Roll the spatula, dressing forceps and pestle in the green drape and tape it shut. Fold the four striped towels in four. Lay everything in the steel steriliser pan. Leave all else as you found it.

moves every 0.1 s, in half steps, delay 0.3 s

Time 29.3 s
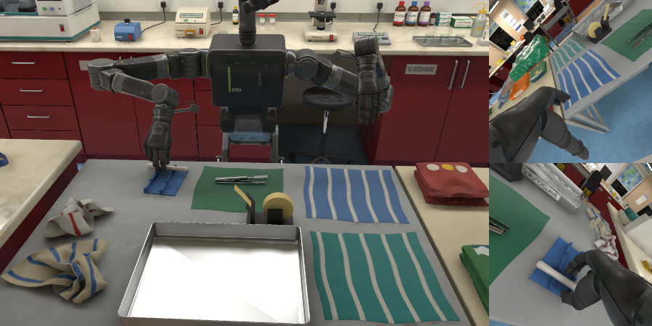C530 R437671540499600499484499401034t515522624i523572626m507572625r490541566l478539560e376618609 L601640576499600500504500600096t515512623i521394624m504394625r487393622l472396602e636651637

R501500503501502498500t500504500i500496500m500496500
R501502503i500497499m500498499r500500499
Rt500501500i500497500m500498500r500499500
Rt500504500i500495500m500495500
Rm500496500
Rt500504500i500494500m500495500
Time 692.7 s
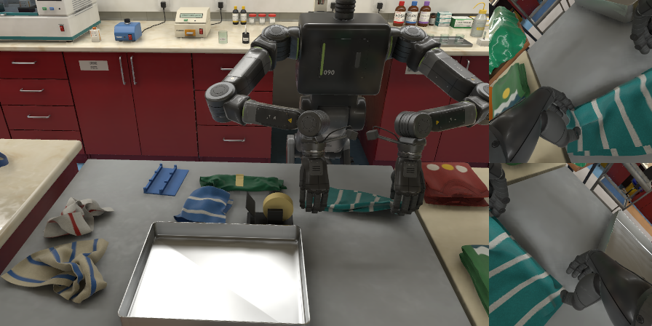C530 R553667486501597524502524403035t515522624i521572625m504572625r487572622l472575609e486617544 L606667484501597524510476597036t515478625i521427626m504427625r487427622l472426610e679615535

R503458515483500502500 L501458514483500502500m500497500
R502462517486500501500t500498500i500501500m500501500l500501500 L501460514484500500500t500502500i500498499r500499500e514482504
R501468514488500500500 L499468513488500500500t500501500
R500476512491500499500 L500476512493500500500
R500486507 L502486508i500501500m500501500
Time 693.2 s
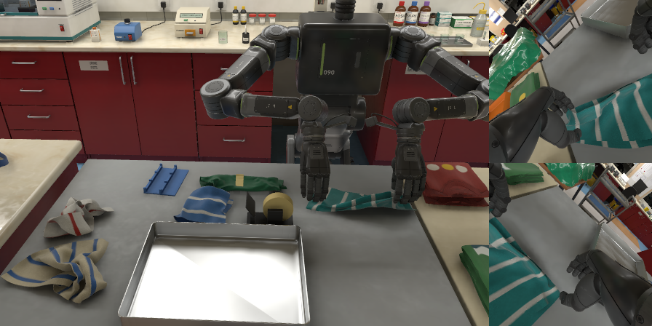C530 R553658488500600508502508400041t515519624i521575625m504575625r487576622l472577609e482615546 L607658485500600508510492599042t515481624i521424625m504424625r487425622l473422610e683612537

hold
hold
hold
R499498502
hold
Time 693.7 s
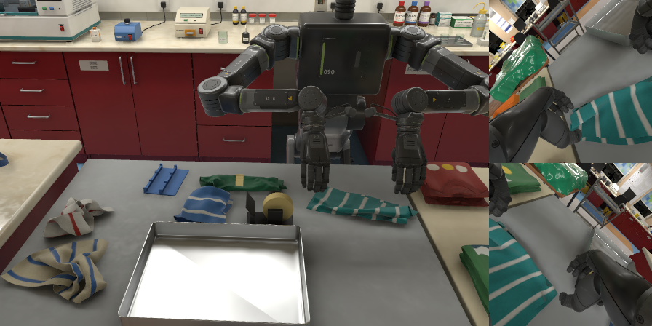C530 R553654489500600503502503400043t515518624i521575625m504575625r487576622l472578609e481614546 L607654487500600504510496599043t515482624i521424625m504424625r487424622l473422610e684611537

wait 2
L499498502
L500500500
L503500499498502499500
L506504494498506499500t500501500m500499500r500499500l500499499
L509506492497508501500
L511510488497510501500t500502500i500499500r500498500l500498500
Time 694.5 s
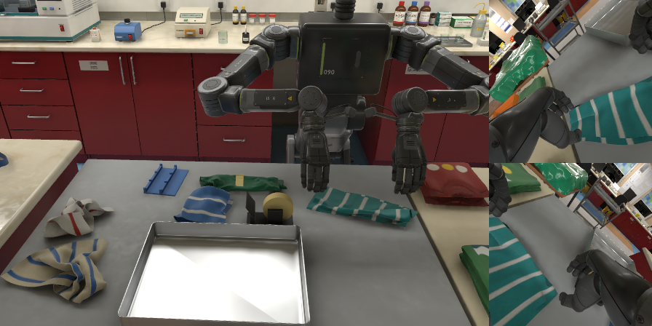C530 R553654489500600503502503400043t515518624i521575625m504575625r487576622l472578609e481614546 L607654487500600504510496599043t515482624i521424625m504424625r487424622l473422610e684611537

L514514487496512500500t500501500
L512518486496514500500t500502500i500498500m500499500
L511522488495516501500t500501500
L510524490495516501500t500502500m500498500r500499500l500499500
L509524492495516501500t500501500
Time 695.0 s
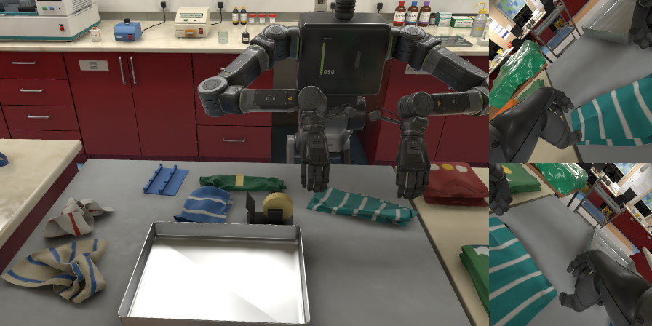C530 R553654489500600503502503400043t515518624i521575625m504575625r487576622l472578609e481614546 L609656484500600502517498598045t515483624i521424625m504423625r487422622l473420609e686612539

L506524494496514500500t500501500i500498500r500498500l500498500
L504526498496514500500t500501500l500499500
L503528499497510501500
L502532501
L499532502
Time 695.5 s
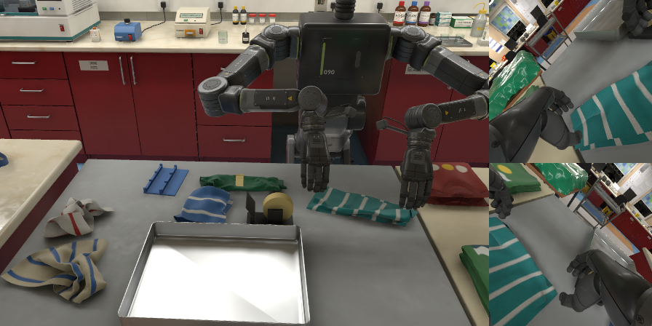C530 R553654489500600503502503400043t515518624i521575625m504575625r487576622l472578609e481614546 L611663481500600498530502595049t515485624i521422625m504421625r487421622l473419609e690614542

L499530502
L499524502
L501518503
L499510502
hold
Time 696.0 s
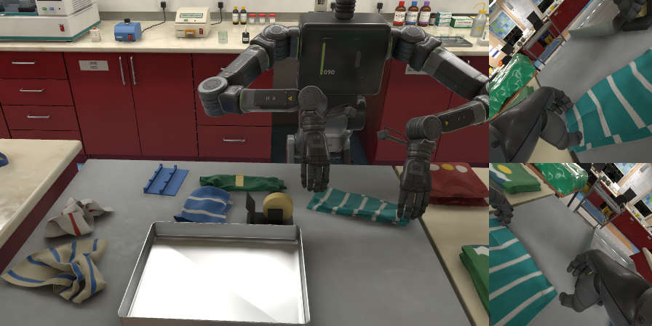C530 R553654489500600503502503400043t515518624i521575625m504575625r487576622l472578609e481614546 L611671481499600497535503594050t515486624i521420625m504421625r487420622l473418609e690617544

L499500502
Li500500501m500499501
hold
hold
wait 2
L499502502
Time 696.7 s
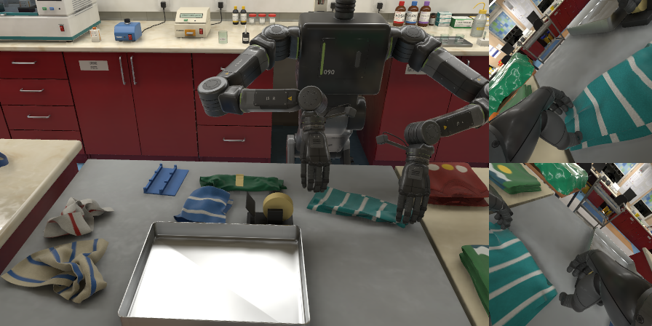C530 R553654489500600503502503400043t515518624i521575625m504575625r487576622l472578609e481614546 L611673481499600497534503594050t515486624i521420626m504421626r487420622l473418609e690619544

hold
L499502502m500499500
L501502503
Lm500500499
L501502503
L500504500i501501500
hold
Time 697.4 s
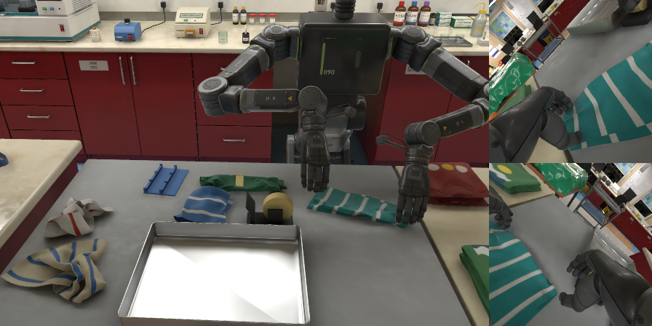C530 R553654489500600503502503400043t515518624i521575625m504575625r487576622l472578609e481614546 L611674481499600497534503594050t515486624i521420626m504420625r487420622l473418609e689619544

Li501501499
Lm500499501
L501504503
hold
Lm500499501
Li499500500
Li499500501
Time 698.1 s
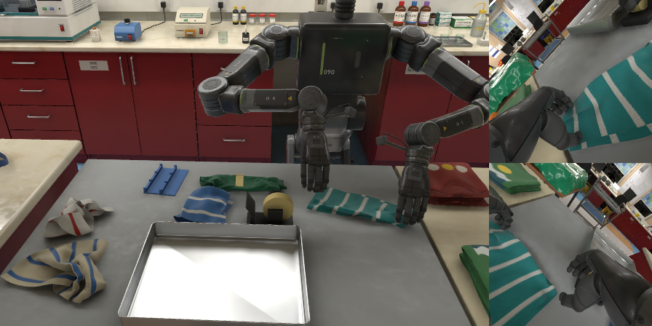C530 R553654489500600503502503400043t515518624i521575625m504575625r487576622l472578609e481614546 L611674481499600497534504594050t515486624i522421625m504421625r487420622l473418609e689619544

hold
L501504503500502500500
Lt501499500
hold
Lt501502501i500497500m500496501r500498500l500497500
L500504500i500496500m500495501
L499504497t500505501i500493500m500492501r500496500l500496500
L498504496t500505500
L498504496t500507499i500494499m500492500r500496500l500497500
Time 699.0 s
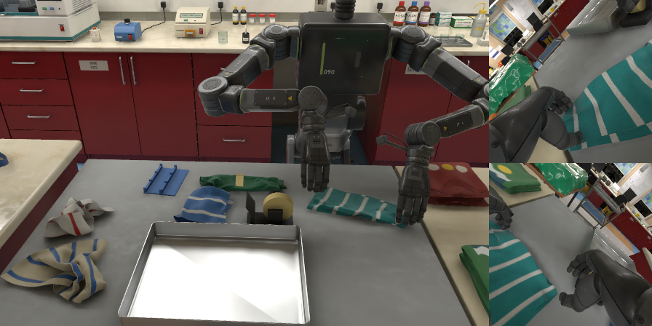C530 R553654489500600503502503400043t515518624i521575625m504575625r487576622l472578609e481614546 L611674480499600496535504594053t515487625i521419626m504419626r487419622l473416609e689619544

L498504496t500507499i500495499m500493500r500496500
L498504496503500499500t500509499i500493499m500491499r500495500l500496499
L498502496t500509500i500494500m500493500
L498502496t501510499i500497500m500492499r500495500l500496498
L499502497l500497499
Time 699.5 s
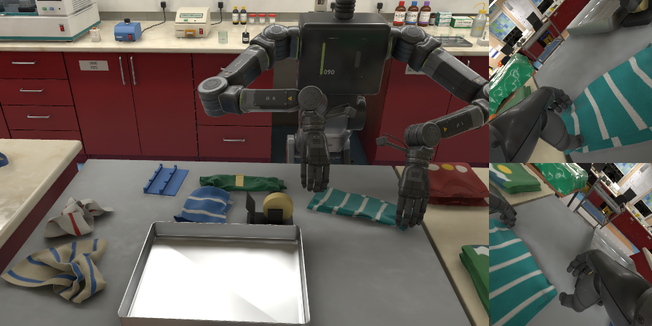C530 R553654489500600503502503400043t515518624i521575625m504575625r487576622l472578609e481614546 L611674479499600497535504594067t515493624i521411625m504411625r487413622l472411609e689619544

L498504496t501508500i500497501m501494500r500495500l500496498
L498502496t501505500i500498501m500501501
L498502496t500506500i500497501m500501501r500496499l500495498
L499504497500500500500t500503500i500499500
L498504496t500504500i500497500m500498500r500495500l499493497
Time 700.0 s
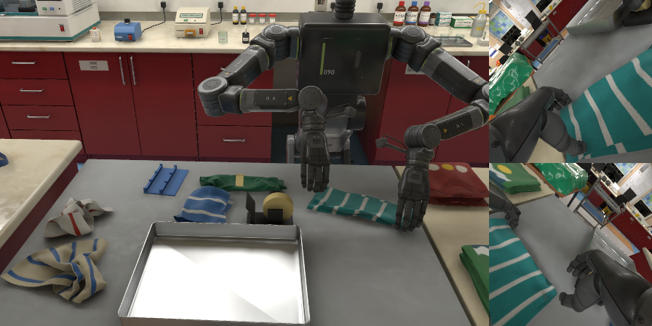C530 R553654489500600503502503400043t515518624i521575625m504575625r487576622l472578609e481614546 L610675478499600498535502594087t515505624i521405625m504401625r487406622l473407608e687619543

L498504496
L499504495t501503499i500496500m500496500r500495500l500496498
L500502496
L499502497t501499500
Lt500497501m500498500
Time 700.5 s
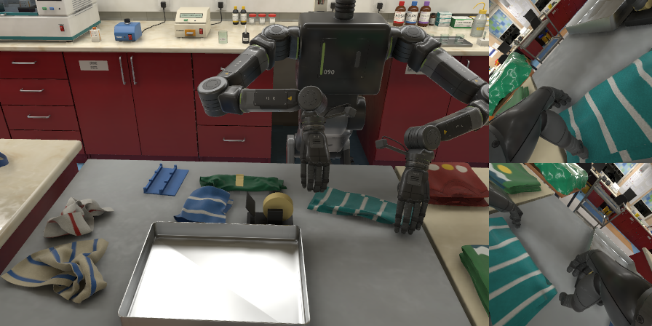C530 R553654489500600503502503400043t515518624i521575625m504575625r487576622l472578609e481614546 L609675476499600499535501594096t515512623i521401626m504401625r487400622l472400605e686619542

L500502500500500500500t500496502
Lt500494502
Lt500493502
L501504503t500493502
Lt500493502
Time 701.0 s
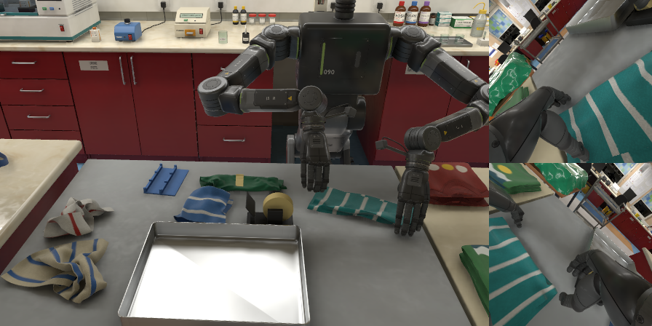C530 R553654489500600503502503400043t515518624i521575625m504575625r487576622l472578609e481614546 L609675475499600499535501594096t515514623i521399626m504398625r487397621l472399604e685619541

Lt500493502
Lm500499500
L500502500m500501500r500501500l500501500
R500498504500498500500 L500496500m500502500r500506500l500504502
R501498505500494500500 L500484500t500489503i500503501m500504500
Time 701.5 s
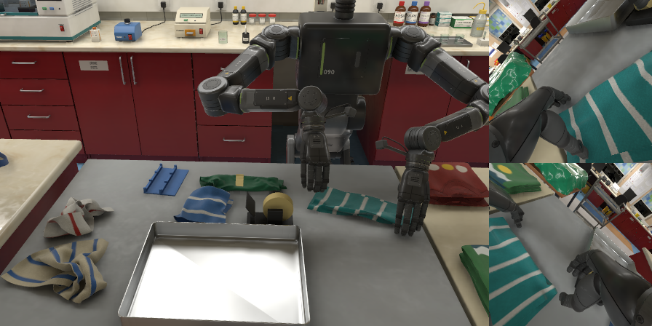C530 R553654489500600503502503400043t515518624i521575625m504575625r487576622l472578609e481614546 L609675476500600499535501594096t515511623i521399626m504398625r487397621l472399604e685619541

R501498510500490500500 L502470501t501480504i500508502m500506500
R502498513498488499500 L501460503497502501500t500499500i500499500m500502500r501500500l500498499
R503498515498484499500 L501460503497508501500t500504498i500499499m500501500l500499500
R504500516498482499500i500501500m500501500l500501500 L499466502498516499500i500499499m500502500r500501500l500501501
R506500517500480500500 L498472499500522500500t500501499i500502499m500502500
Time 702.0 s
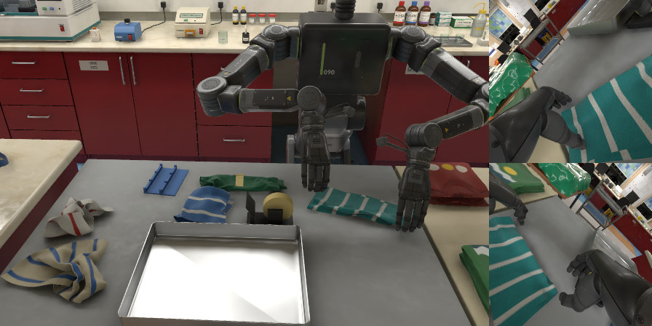C530 R554654490500600503508503400043t515518624i521575625m504576625r487576622l472578609e480614547 L610671475499600499535501593078t515496627i521403627m504403625r487403621l472402606e686617541

R505500519500480500500 L499476497500526500500t500498499i500503499m500503500r500503500l500503501
R506500517498480499500 L499478497500526500500t500498500i500503500r500502500l500502501
R506500517498480499500r500501500 L499480497500528500500t500494501m500503500r500503500l500502501
R508500518498480499500 L498482496500528500500t500483501i500508501m500506500
R508498518498480499500 L499484495499528502500t500497500i500504500m500503500r500503500
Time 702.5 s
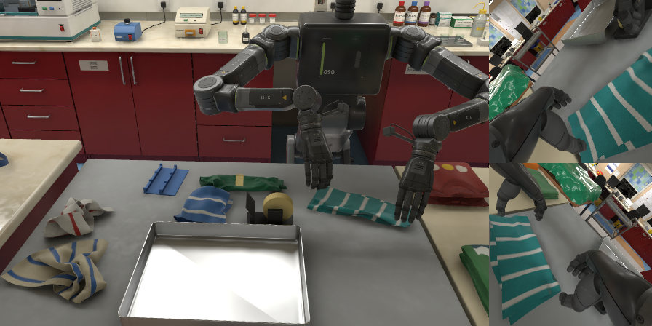C530 R555654494500600502522502402044t515518624i521576625m503576625r487576622l472579609e477614549 L609665475499600498550502587081t515501624i521405625m504405625r488405621l472404606e688614541

R509500517498480499500 L499484495499526502500t500505499i500499499m500501500l500502501
R509500517498480499500e491492504 L498486496500526500500t500501500i500500499m500503500r500503500l500503501
R509500517500480500500 L496488495500526500500t500501500i500501500m500501500l500502501
R507498516497480501500 L495490497500528500500t500497500i500503500m500501500r500503500l500503501e493490492
R509498517497480501500 L498490496500528500500t501488500i500507501m500503500
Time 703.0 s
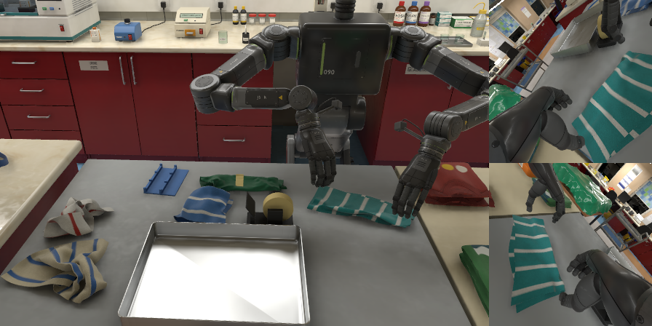C530 R557655497500600501539501408044t515518624i521576625m503576625r487577622l472579609e475614551 L609661474499600498568502573072t515496625i521408625m504410625r488409621l472407608e688611540

R511500518496480502500t500499500l500501500 L499492497500528500500t500499499i500504500m500503500r500503500l500503501
R511500520498480503500 L498492499500528500500t500500499m500502500
R512500519499482502500 L497494498500526500500t500497500i500504500m500503500r500502500l500502500
R514498520499482502500 L496494500500526500500t500501500i500501500m500501500l500501500
R514500520498480503500 L496496500500526500500t500501500r500502500l500501500
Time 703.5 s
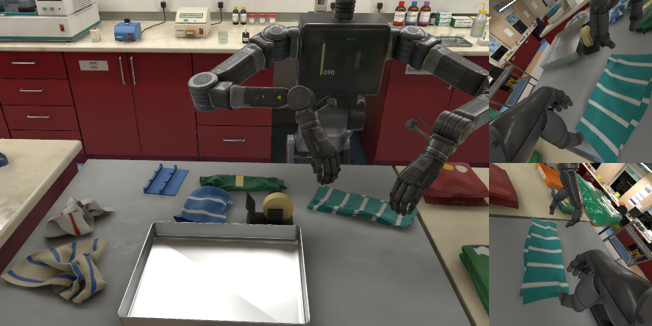C530 R559655501499600499554499416044t515517624i521576625m503576625r487577622l472579609e473612552 L608659472499600499584502555060t515489625i521415626m504414625r488413621l472411609e687609538

R514498520496480502500 L496496500500528500500m500501500
R516498521497480501500 L496496500500528500500m499500500r500502500l500502500
R516500521497480501500 L496496500500528500500t500495500i500502500m500501500
R517500519498480503500 L496496500498526499500t500498500m500502500r500502500
R518500517498480503500 L495496501498526499500t500496500l500501500
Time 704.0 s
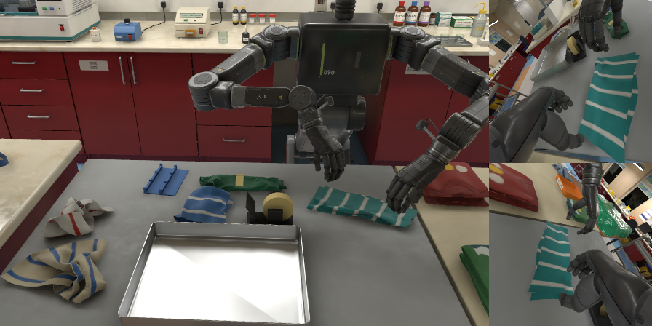C530 R562655505497600496567499426045t515517624i521576625m503576625r487577622l472579609e473612552 L607658472498600499594502534060t515490624i521416626m504415625r488415621l472413609e683610536

R520498518498480503500 L493496500500528500500t500491499i500505499m500504499r500502500l500502500
R521500516496480502500 L491496499501528498500t500499500i500501500m500501500
R521500516497480501500 L490496501501528498500t500496500i500503500m500502500r500502500l500501500
R520500514497480501500 L490496501500526500500t500504500i500499500r500501500
R521500512499480502500i500501500m501501500r500501500 L490496501500526500500t500502500i500501500m500502500r500502500l500501500
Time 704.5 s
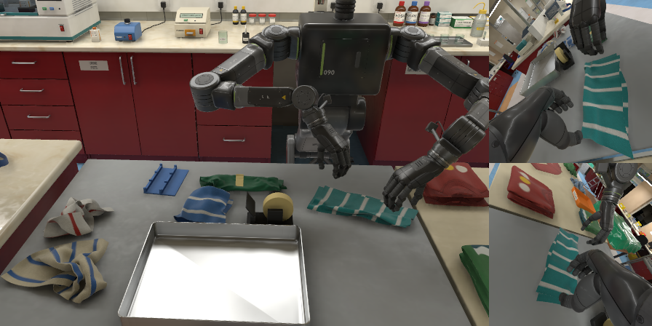C530 R567656510495600494579500438045t515517624i521576625m503576625r487577622l472579609e474612551 L606658471498600499599502511049t515483624i521420625m504419625r488418621l472416609e678611533

R524500511498482503500 L490496501500526500500
R525500510498482503500m500501500 L487496502498528499500m500499500r500502500l500502500e466486483
R524500507496480502500 L487498502500528500500i500501500m500501500e463488484
R526502503497482501500 L487498502501528498500t500499500i500502500m500502500r500502500l500502500
R531504499499488502500 L485498503501526498500t500495500i500502500m500501500r500501500
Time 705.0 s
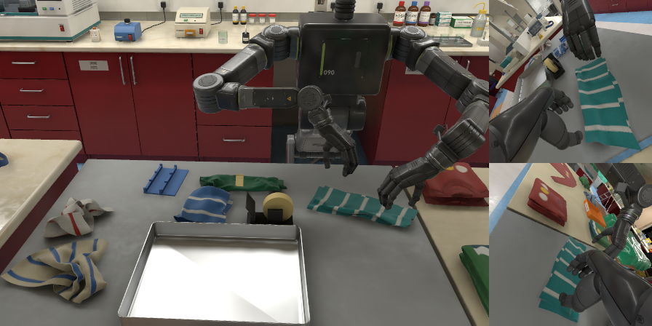C530 R572656512495599491589501454045t515517624i521577625m504577626r487578622l472579609e478612548 L603658471499600500599501486050t515485624i521421625m504420625r488420621l472418609e669610529

R537506491 L483496502498526499500t500499500i500501500m500501500
R546508485 L478500506498520499500m500501500
R551512479e546506471 L468502512500514500500
R552516474 L450510522
R548518472498500499500 L437516533
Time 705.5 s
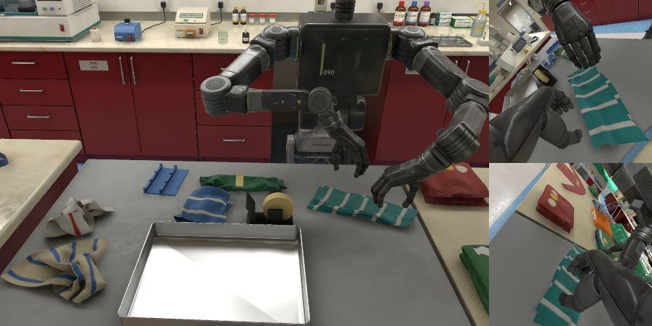C530 R581658511494599490592501462046t515517624i521577625m504578626r487578622l472579609e485613543 L599658471499600500593501464046t515484624i521422625m504422625r488422621l472420609e660608526

R538522474 L433526540
R527524477 L441530542
R513526482 L461532535
R503524488 L484530523
R497522494 L498526515
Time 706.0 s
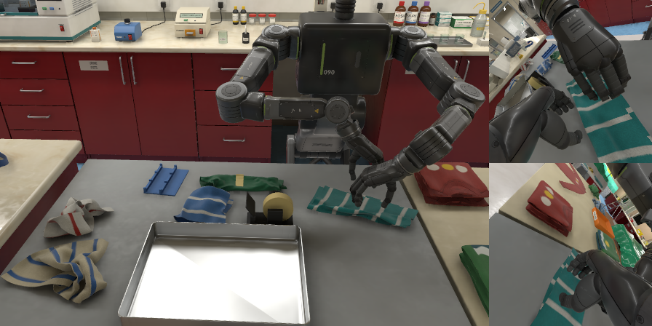C530 R591663505494599489592501462046t515517624i521577625m504578626r487578622l472579609e494615538 L586662478499600500592501462047t515484624i521422625m504422625r488422621l472420609e655611525

R498516496 L503522511
R498510499 L503512506
L502504504
hold
hold
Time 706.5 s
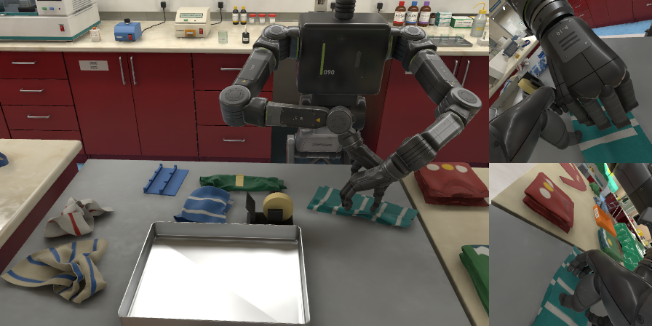C530 R591668502494599489592501462046t515517624i521577625m504578626r487578622l472579609e497618538 L583669482499600500592501462047t515484624i521422625m504422625r488422621l472420609e655616527

hold
R499500502 L499500502
R500502500 L499502502
R498506499 L499504502
R500508500 L500506500
R500512500 L500508500
R500512500 L500508500
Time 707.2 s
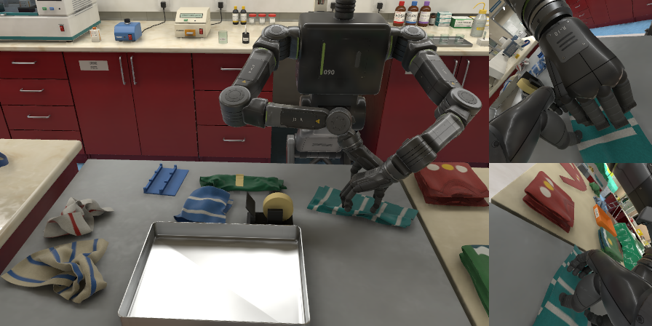C530 R591669502495599489592501462046t515517624i521577625m504578626r487578622l472579609e497619538 L583670482499600500592501462047t515484624i521422625m504422625r488422621l472420609e655617527

R498512499499500497500 L500508500e495496497
R498510499 L499508502e496496495
R497510501 L499504502e495500497
R499506502 L499504502
hold
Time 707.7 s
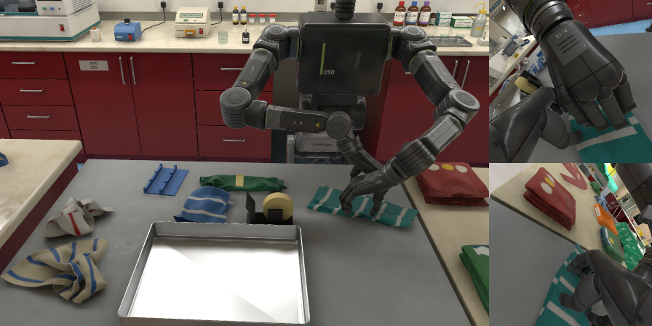C530 R591672501496599489592500462046t515517624i521577625m504578626r487578622l472579609e496621539 L583672482499600500592501462047t515484624i521422625m504422625r488422621l472420609e654617527

hold
hold
R501498503
R501502503 L499500502
R500504500 L499504502
R500506500 L501506503
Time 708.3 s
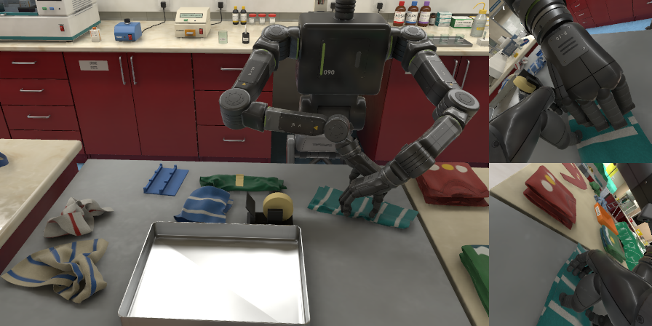C530 R591674501496599489592500462046t515517624i521577625m504578626r487578622l472579609e496621540 L583673482499600500592501462047t515484624i521422625m504423625r488422621l472420609e654617527

R500506500 L501506503
R499508502 L502506501
hold
R497508501i500501500
L499506502
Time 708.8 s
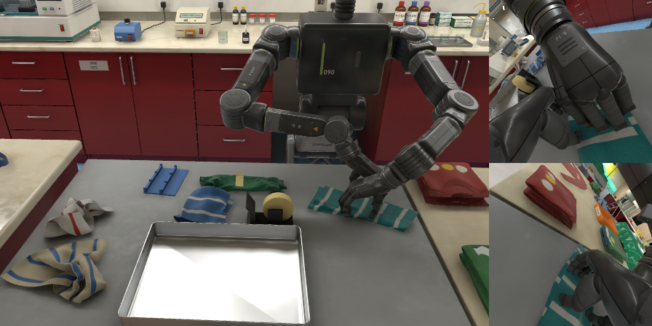C530 R591674501496599489592499462046t515516624i521577625m504578626r487578622l472579609e497622540 L583674482499600500592501462047t515484624i521422625m504423625r488422621l472420609e654618527

Rt501500501
Lt500499500
Ri500502501 L502506501
R497506501 Lm500499501
Lt500499501
hold
Rt501500500
Ri500502500 Lm500499500
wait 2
